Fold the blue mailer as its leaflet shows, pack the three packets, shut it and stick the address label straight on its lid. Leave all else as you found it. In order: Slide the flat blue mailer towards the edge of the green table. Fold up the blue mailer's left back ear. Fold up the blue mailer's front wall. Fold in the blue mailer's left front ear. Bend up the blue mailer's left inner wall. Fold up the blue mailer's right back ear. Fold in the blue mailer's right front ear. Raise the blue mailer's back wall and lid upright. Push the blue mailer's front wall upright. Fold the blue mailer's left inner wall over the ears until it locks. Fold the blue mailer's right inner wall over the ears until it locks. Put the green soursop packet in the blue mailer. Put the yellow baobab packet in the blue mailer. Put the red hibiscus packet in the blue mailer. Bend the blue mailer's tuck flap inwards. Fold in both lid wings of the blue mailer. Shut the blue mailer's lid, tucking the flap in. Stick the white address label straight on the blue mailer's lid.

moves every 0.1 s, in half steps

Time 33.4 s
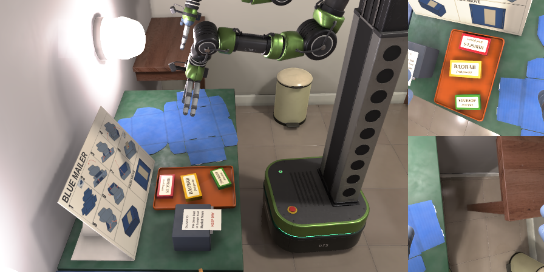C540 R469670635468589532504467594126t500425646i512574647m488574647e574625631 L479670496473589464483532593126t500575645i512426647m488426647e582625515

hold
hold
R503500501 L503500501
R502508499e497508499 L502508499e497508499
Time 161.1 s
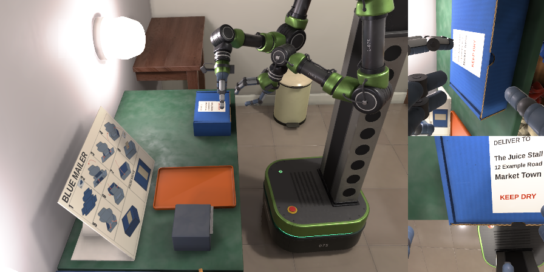C540 R509700556497598483503518598126t500425646i512574646m488574646e586672620 L531707561417556503556583498060t500539646i512462646m488462647e632671504

R523462662
R523474662
R519482619
R511492566
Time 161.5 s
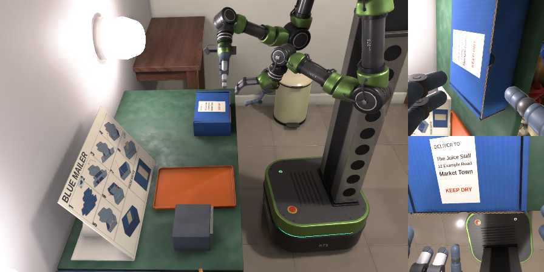C540 R513695581497598482503518598126t500425646i512574646m488574646e593674627 L531707562417556503556583498060t500539646i512462646m488462647e632671504

hold
hold
hold
hold
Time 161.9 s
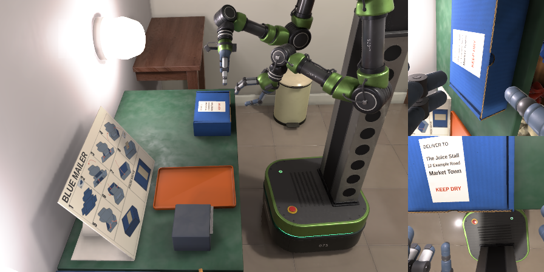C540 R513695584497598483503517598126t500425646i512574646m488574646e594674628 L531707561417556503556583498060t500539646i512462646m488462647e632671504

hold
hold
L505498501
hold
hold
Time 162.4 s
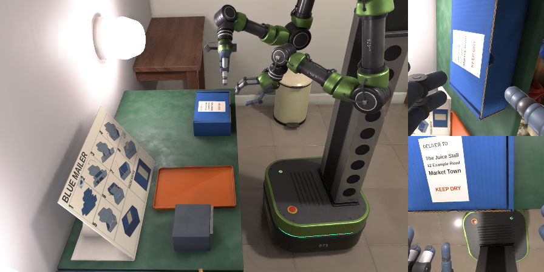C540 R513695584497598483503517598126t500425646i512574646m488574646e594674628 L531707562417556503556583498060t500539646i512462646m488462647e632671504

hold
hold
hold
hold
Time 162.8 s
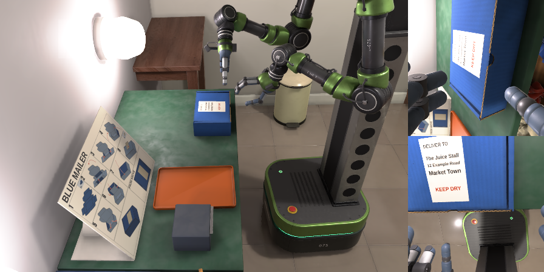C540 R513695584497598483503517598126t500425646i512574646m488574646e594674628 L531707562417556503556583498060t500539646i512462646m488462647e632671503

hold
hold
hold
hold
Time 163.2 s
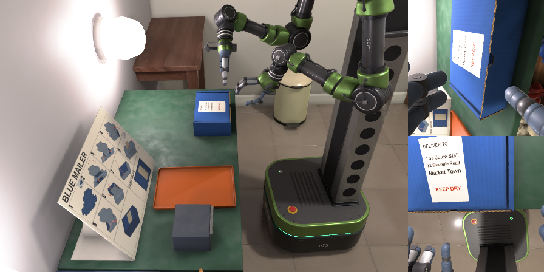C540 R513695584497598483503517598126t500425646i512574646m488574646e594674628 L531707562417556503556583498060t500539646i512462646m488462647e632671503

done
